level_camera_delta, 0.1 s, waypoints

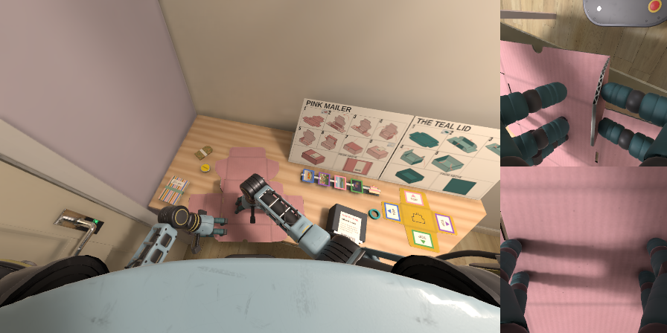R 11 761 239, 0 100 1, -100 0 0, 112, tips 18 -66 131, 19 67 131, -19 66 131, -19 -66 131. L -116 735 141, 49 87 -1, -87 49 1, 26, tips 19 21 109, 19 -21 109, -19 -21 109, -19 20 109. Base. Head 0 60. Camera 775, 0 87 50, 100 0 0

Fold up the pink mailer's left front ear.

R500506498499501500490t500505502i500500500m500496501r500501501 L554515500499500488501t500499500i500500500m500500500r500500500 B501500500 E500499
